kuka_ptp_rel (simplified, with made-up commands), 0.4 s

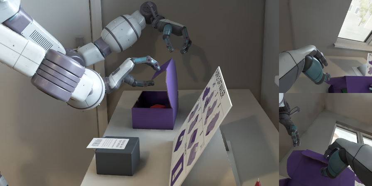R joints 76 6 -111 94 -52 -91 117, 646 267 187, 90 30 -30, 32 -2 95, 43, tips 21 27 153, 30 88 154, 6 93 156. L joints 43 29 24 83 62 -89 8, 736 494 255, 8 -70 -71, -99 -12 0, 28, tips 21 -34 153, 30 -82 154, 6 -82 154. Torso joints 534. Base. Camera 808 -1230 543, -14 95 -27, 99 13 -4

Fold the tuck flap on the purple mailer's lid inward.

R: PTP_REL {A1 -0.38, A2 0.24, A3 0.42, A4 -0.47, A5 1.17, A6 1.20, A7 0.73}
R: GRIP(36.0)
R: SET_middle({middle_x 0.0, middle_y -2.8, middle_z -1.1})
L: PTP_REL {A1 -0.09, A2 -0.01, A3 0.06, A4 0.24, A5 0.03, A6 -0.06, A7 0.10}
L: GRIP(28.2)
